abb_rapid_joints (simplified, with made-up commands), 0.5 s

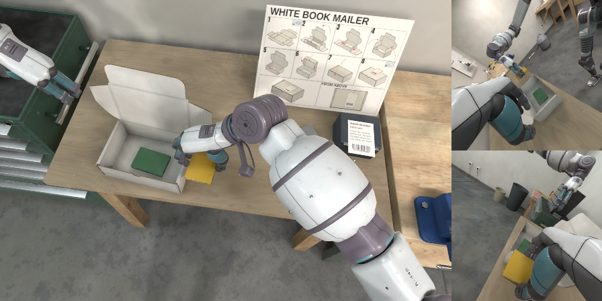R joints 63 48 -58 103 92 -67 -41, 618 -126 1006, 0 3 -100, 10 99 3, 64, tips 21 12 153, 30 97 155, 6 97 154. L joints 92 53 -82 87 118 -72 -79, 703 243 1109, 17 -4 -98, 25 97 1, 37, tips 22 -29 153, 30 -87 155, 5 -87 155. Torso joints 555. Base. Camera 302 -221 1698, 46 5 -89, 15 -99 2
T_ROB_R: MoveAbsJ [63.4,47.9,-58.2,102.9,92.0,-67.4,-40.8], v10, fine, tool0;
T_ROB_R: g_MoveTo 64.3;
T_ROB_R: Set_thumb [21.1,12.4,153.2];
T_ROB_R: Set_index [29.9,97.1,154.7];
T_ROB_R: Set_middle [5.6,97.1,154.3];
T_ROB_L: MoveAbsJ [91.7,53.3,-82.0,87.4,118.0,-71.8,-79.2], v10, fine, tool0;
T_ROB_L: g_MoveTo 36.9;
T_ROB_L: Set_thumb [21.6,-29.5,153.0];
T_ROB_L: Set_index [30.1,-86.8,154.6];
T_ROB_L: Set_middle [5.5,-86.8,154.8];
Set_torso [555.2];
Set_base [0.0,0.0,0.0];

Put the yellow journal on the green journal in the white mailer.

T_ROB_R: MoveAbsJ [65.7,35.7,-61.8,99.2,82.2,-65.4,-29.7], v300, fine, tool0;
T_ROB_R: g_MoveTo 49.6;
T_ROB_R: Set_thumb [21.3,33.4,151.2];
T_ROB_R: Set_index [29.8,84.5,152.8];
T_ROB_R: Set_middle [5.7,87.7,152.3];
T_ROB_L: MoveAbsJ [91.6,53.3,-82.0,87.5,118.0,-71.7,-79.3], v10, fine, tool0;
T_ROB_L: g_MoveTo 37.3;
T_ROB_L: Set_thumb [21.8,-29.2,153.3];
T_ROB_L: Set_index [30.0,-87.1,154.6];
T_ROB_L: Set_middle [5.5,-87.0,154.9];
Set_base [-0.1,0.0,0.0];
